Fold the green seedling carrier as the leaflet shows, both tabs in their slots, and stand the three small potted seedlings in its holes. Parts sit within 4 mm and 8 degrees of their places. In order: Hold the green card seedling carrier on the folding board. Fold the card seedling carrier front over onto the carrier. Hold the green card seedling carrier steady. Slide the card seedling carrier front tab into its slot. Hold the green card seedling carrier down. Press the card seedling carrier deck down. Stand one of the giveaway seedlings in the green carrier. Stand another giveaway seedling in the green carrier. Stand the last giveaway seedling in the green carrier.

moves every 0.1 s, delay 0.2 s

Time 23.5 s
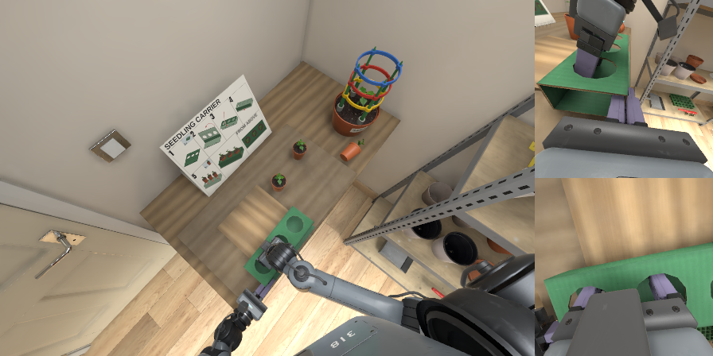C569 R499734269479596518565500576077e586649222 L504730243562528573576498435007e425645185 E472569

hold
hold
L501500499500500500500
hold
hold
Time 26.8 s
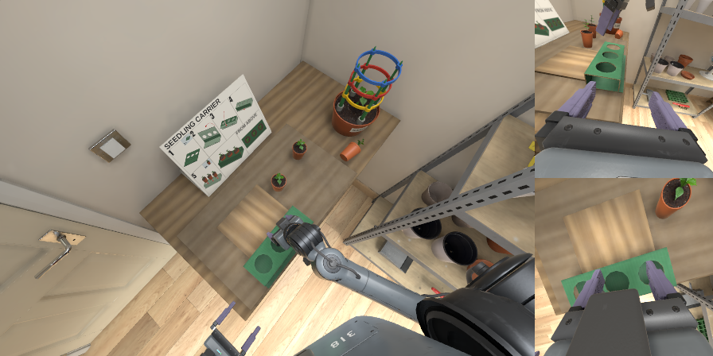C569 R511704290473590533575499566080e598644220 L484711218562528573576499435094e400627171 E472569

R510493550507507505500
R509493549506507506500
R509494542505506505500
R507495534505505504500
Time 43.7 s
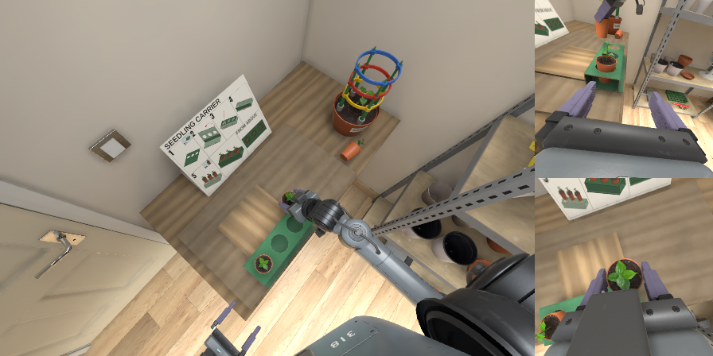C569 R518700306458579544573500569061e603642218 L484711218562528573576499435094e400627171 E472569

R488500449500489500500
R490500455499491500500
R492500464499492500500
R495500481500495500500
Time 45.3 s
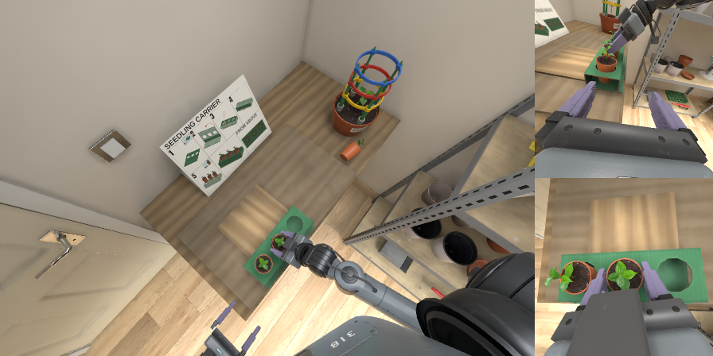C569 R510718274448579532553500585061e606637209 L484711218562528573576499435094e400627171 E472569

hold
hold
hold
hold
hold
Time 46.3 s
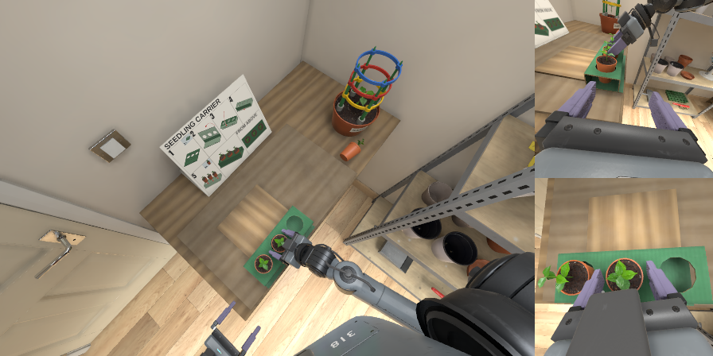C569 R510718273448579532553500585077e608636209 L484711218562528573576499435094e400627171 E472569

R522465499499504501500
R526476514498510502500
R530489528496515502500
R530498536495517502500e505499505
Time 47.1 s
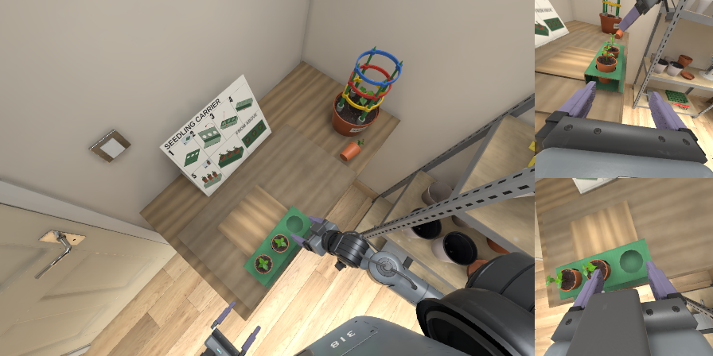C569 R533701287456580540577510564077e619628208 L484711218562528573576499435094e400627171 E472569

R529503537495517502500
R529504537494517502500
R529504538495518503500
R529504537495518502500
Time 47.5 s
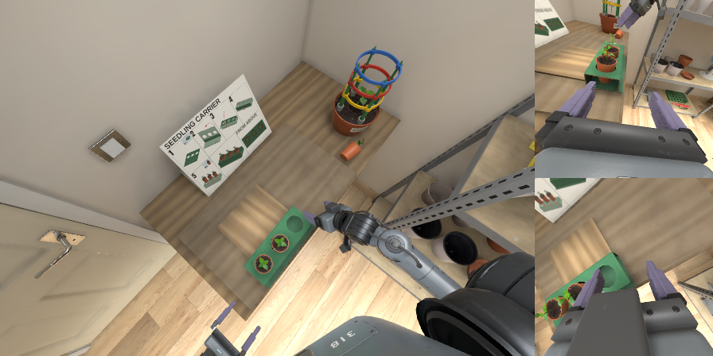C569 R546703304464582545590517540077e618631214 L484711218562528573576499435094e400627171 E472569

R529504536495518502500
R529503537495518503500
R529503536495518503503
R529503536495517502500
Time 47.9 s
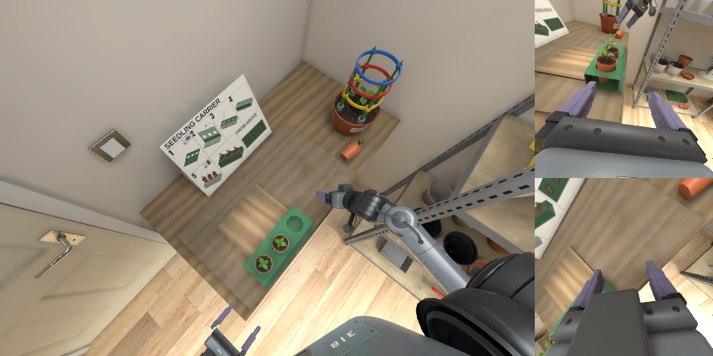C569 R557704318473584547596523516077e616635219 L484711218562528573576499435094e400627171 E472569

R528504536495517502500
R529504537495518502500
R529504536495518502500
R529503535495518503500
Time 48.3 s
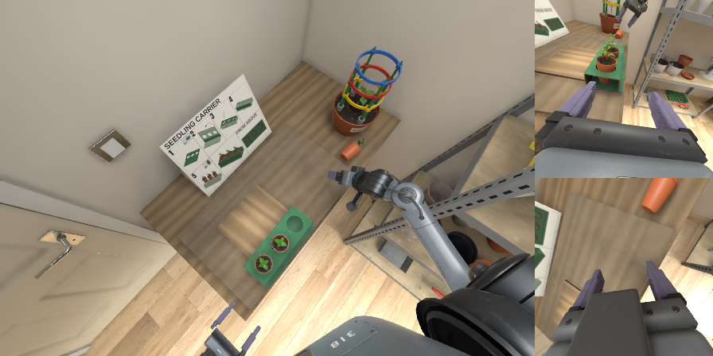C569 R571706336483587546595527484078e610641233 L484711218562528573576499435094e400627171 E472569

R529503535495518503500
R529504536494518502500
R528504536494517502500
R528503536495517502500
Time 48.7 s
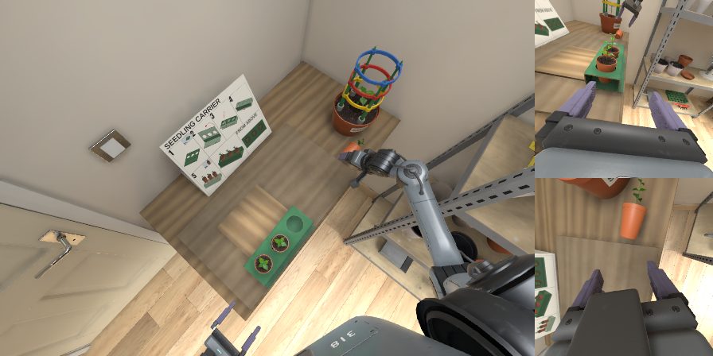C569 R584708352491590542585529457080e604644248 L484711218562528573576499435094e400627171 E472569

R528503534495517502500
R525502529496515502500
R520501523497512501500
R511502513498507500500
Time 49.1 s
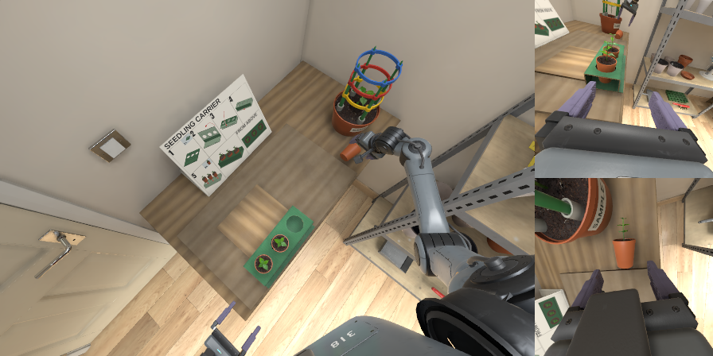C569 R596710368498593536570527434080e600642265 L484711218562528573576499435094e400627171 E472569

hold
hold
hold
hold
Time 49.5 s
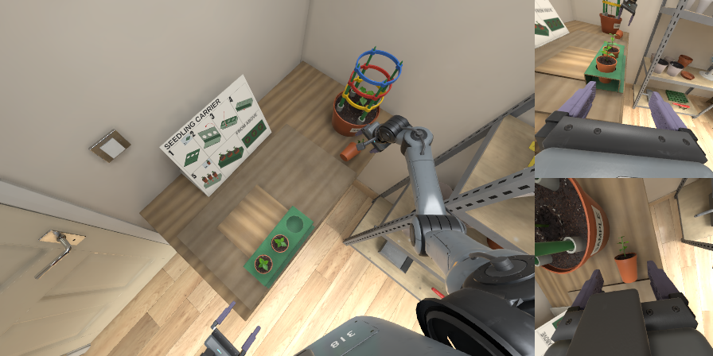C569 R600710372500594534564526428080e599641269 L484711218562528573576499435094e400627171 E472569

R499521507
R499543513
R499550515501501500500
R500546514
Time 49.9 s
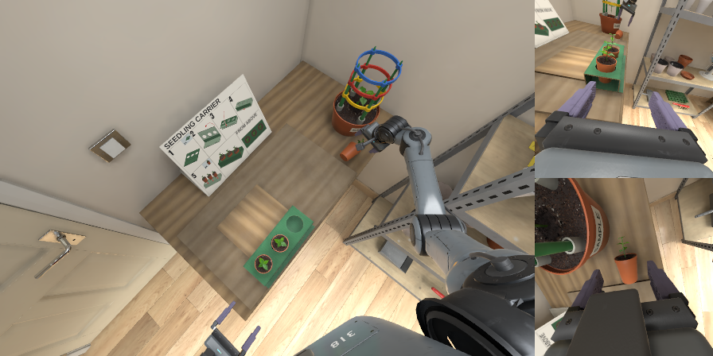C569 R600717375500594534564526428080e598639274 L484711218562528573576499435094e400627171 E472569

R501533510501500499500
R501517506
hold
R500502500
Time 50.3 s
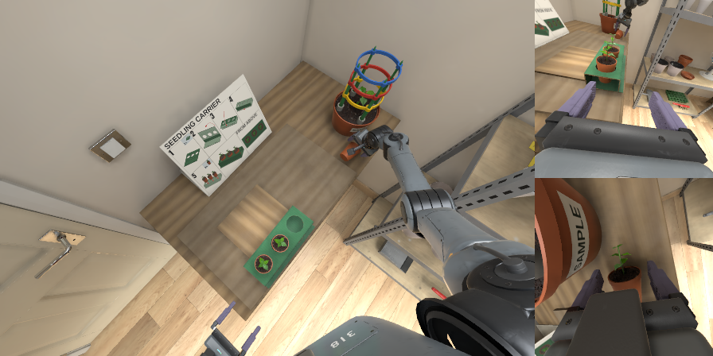C569 R600734380501594535564526428080e592634286 L484711218562528573576499435094e400627171 E472569

hold
R499500500500500500478
hold
hold
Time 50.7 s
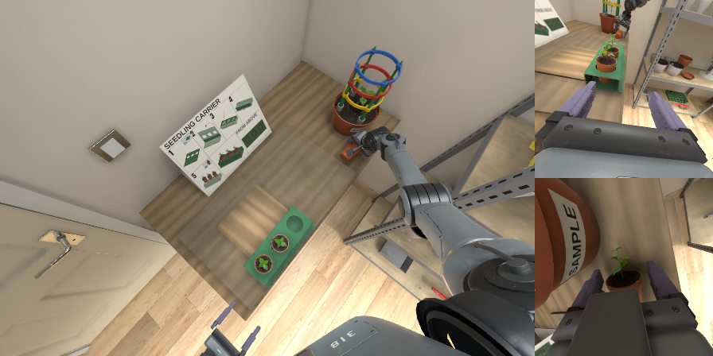C569 R600735380501594535564526428080e592634286 L484711218562528573576499435094e400627171 E472569

hold
hold
hold
hold
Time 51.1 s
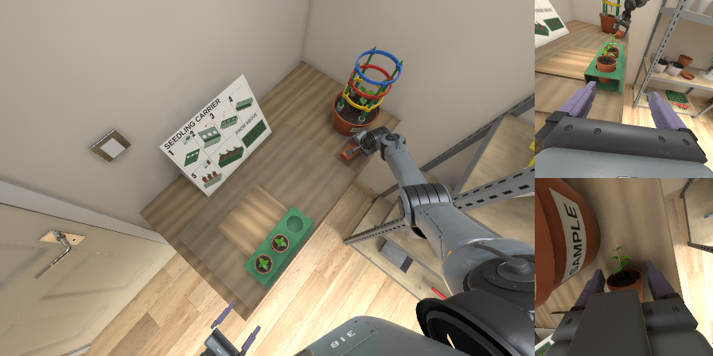C569 R600734380501594535564526428061e592634286 L484711218562528573576499435094e400627171 E472569

hold
R500500500500500500496
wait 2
R499491499
R498481498501499500500
R496472496506496499500
R493464495511492499500
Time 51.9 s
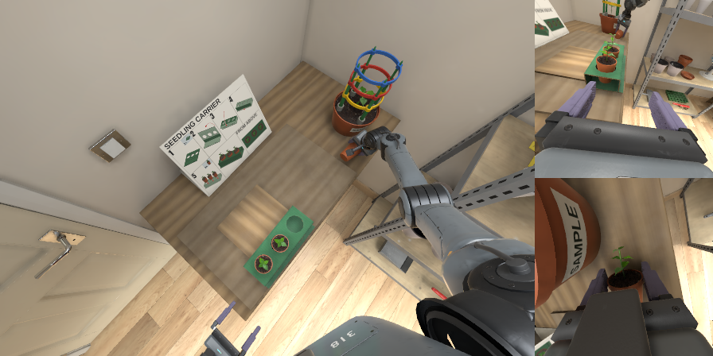C569 R600732380501594535564526428061e594636282 L484711218562528573576499435094e400627171 E472569

R491460493514489499500
R491458493515489498500
R488463490515489498500
R484470486515488498500
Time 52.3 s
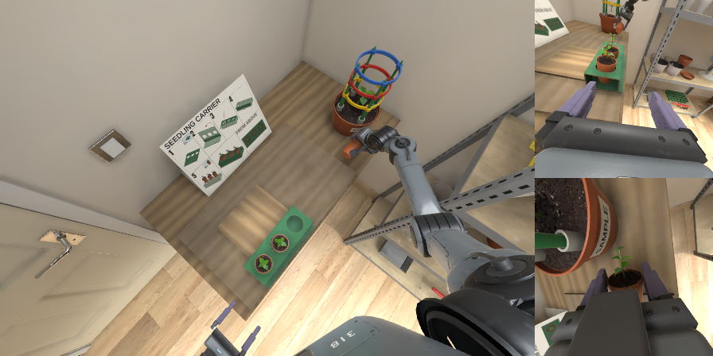C569 R597716377498586550573536442061e602641263 L484711218562528573576499435094e400627171 E472569

R480479480516488498500
R477486475516489499500
R474492471516489499500
R473495469516488498500
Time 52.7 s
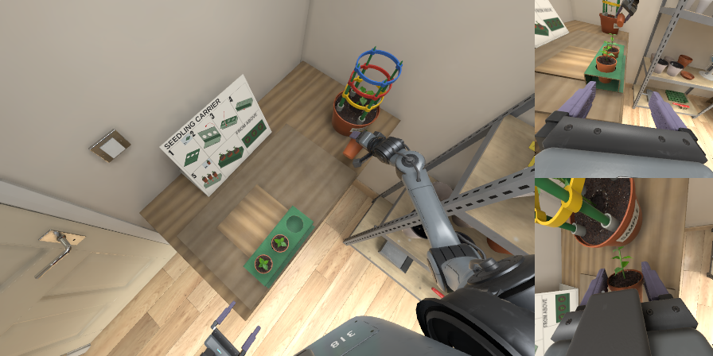C569 R589704369490573568582544464061e608642244 L484711218562528573576499435094e400627171 E472569

R472497468515489498500
R472498467515489498500
R471498467515489498500
R472497467515489498500
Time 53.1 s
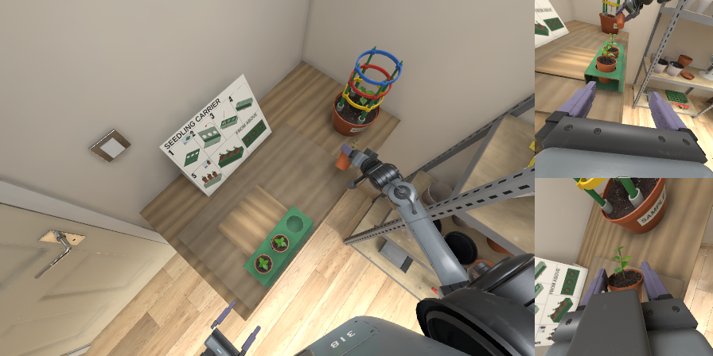C569 R577702356479556580588547490061e608641226 L484711218562528573576499435094e400627171 E472569

R471497467515489498500e500493476
R472497466515488498500
R472497466515488498500
R471498466515489498500
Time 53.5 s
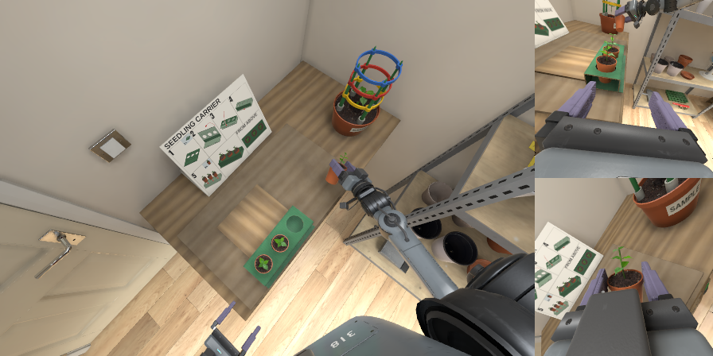C569 R566701343468540586589544512061e607639217 L484711218562528573576499435094e400627171 E472569

R470497466516489498500
R471497465515489498500
R472497465515489498500
R471497464515488499500
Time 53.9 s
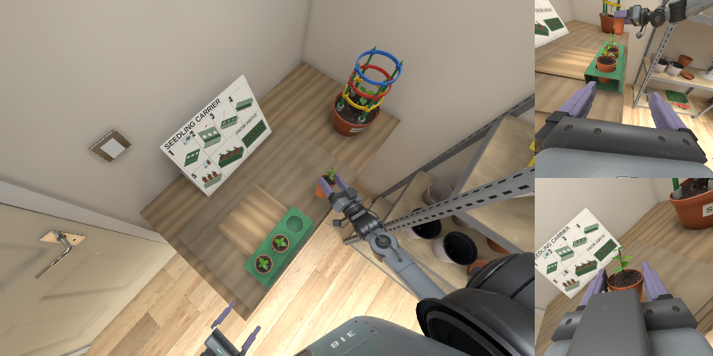C569 R553700327454521586586535537061e607637210 L484711218562528573576499435094e400627171 E472569

R471497464515488499500
R471497465515488498500
R471498465515489498500
R472498465515489498500
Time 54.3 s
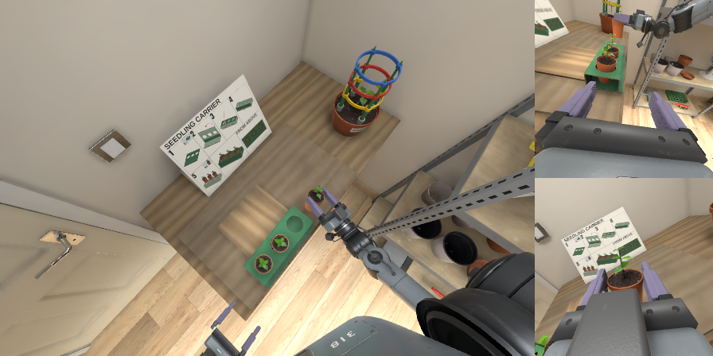C569 R540698311440503580578522558061e608636209 L484711218562528573576499435094e400627171 E472569

R475498467513490498500
R480498473511491499500
R488499484507494499500
R495500495
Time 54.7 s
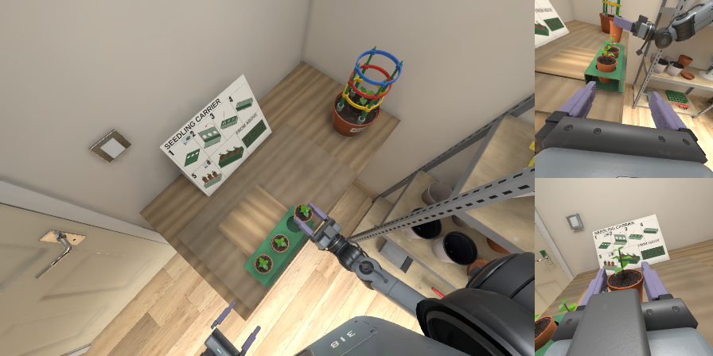C569 R527697294427488567567504574061e609637213 L484711218562528573576499435094e400627171 E472569

hold
hold
R499516501
R499532501499500499500
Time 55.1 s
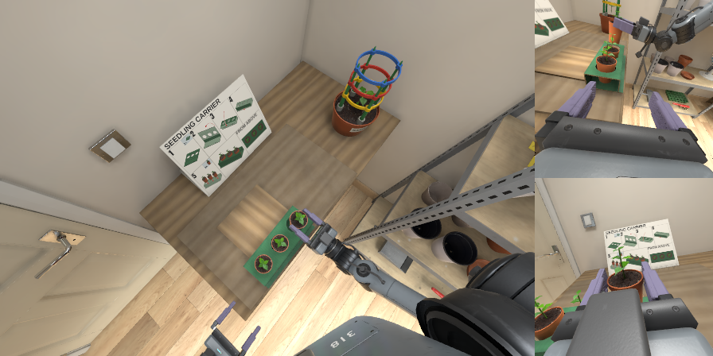C569 R525697292424485564564500577061e609637214 L484711218562528573576499435094e400627171 E472569

R498534501
R500530500
R500521500500500499500
R500513500
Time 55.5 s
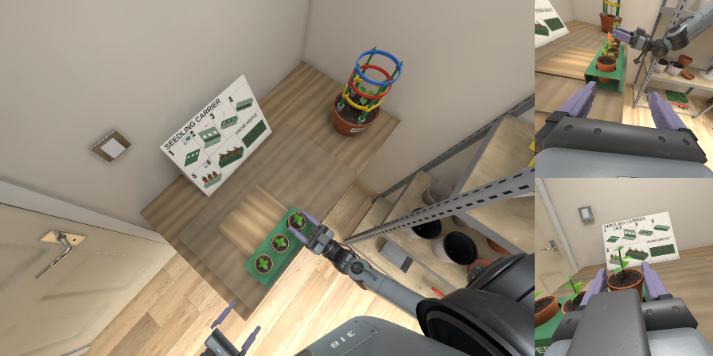C569 R525709292424486564564500577061e601643220 L484711218562528573576499435094e400627171 E472569

R500507500
R500504500500500500516
hold
hold
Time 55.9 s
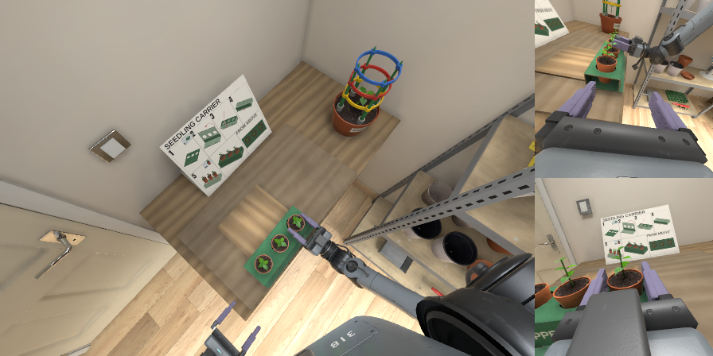C569 R525715292424487564564499577061e598645222 L484711218562528573576499435094e400627171 E472569

hold
R500501500
hold
hold
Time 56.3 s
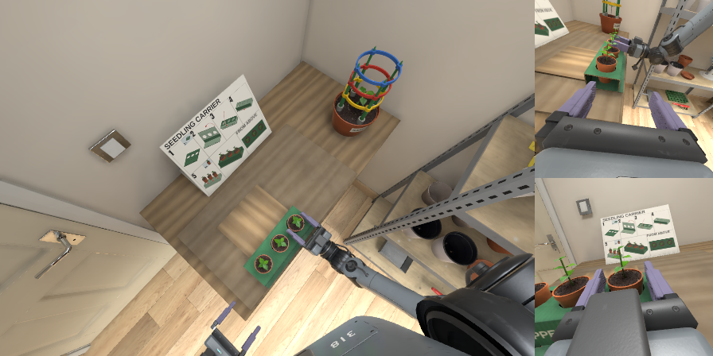C569 R525715292424487564564500577077e598645222 L484711218562528573576499435094e400627171 E472569

hold
R512493490
R525487479
R531485474
R529484476500500500505
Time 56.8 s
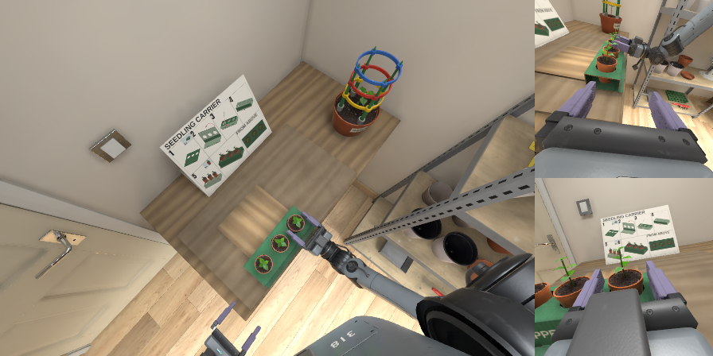C569 R528713289424487564564500577077e603642218 L484711218562528573576499435094e400627171 E472569

R528482477
R529480477500500501517
R525479479
R519481484
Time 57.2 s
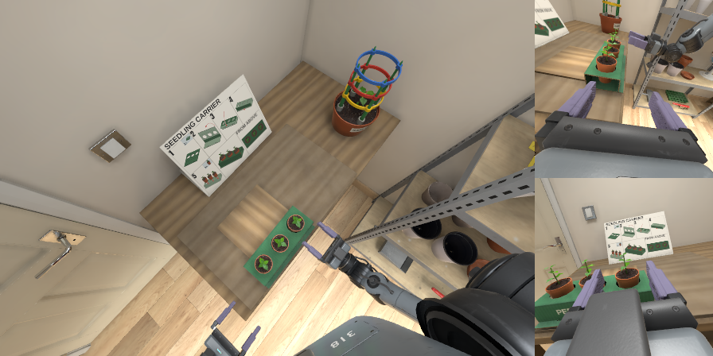C569 R541705278424487564564500577077e614632209 L484711218562528573576499435094e400627171 E472569

R510489492
R503496497
hold
hold
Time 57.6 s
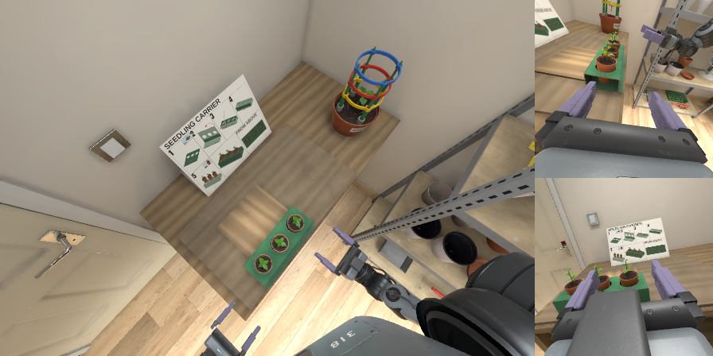C569 R548699272424487564564500577094e618627205 L484711218562528573576499435094e400627171 E472569

hold
hold
hold
hold
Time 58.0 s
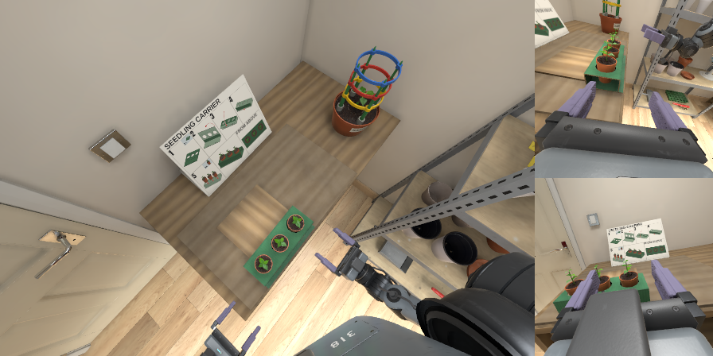C569 R548699272424487564564500577094e618627205 L484711218562528573576499435094e400627171 E472569

hold
hold
hold
hold
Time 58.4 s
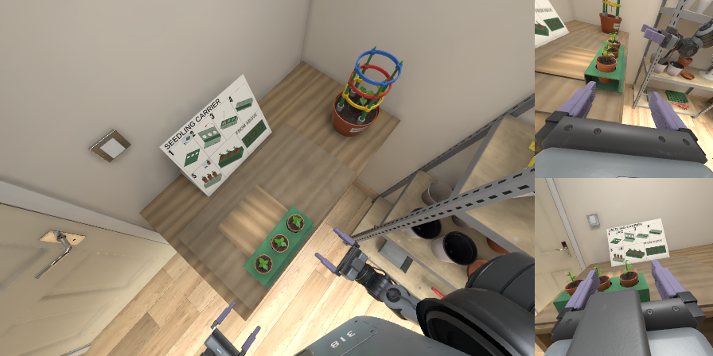C569 R548699272424487564564500577094e618627205 L484711218562528573576499435094e400627171 E472569

done
